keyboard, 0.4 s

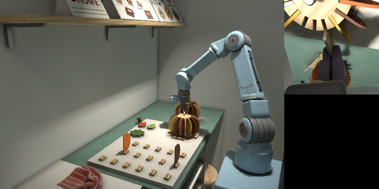R 233 450 1321, 0 100 0, -100 0 7, 2. Base. Camera 581, 0 26 97, 100 0 0

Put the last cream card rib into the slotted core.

> s4 x2
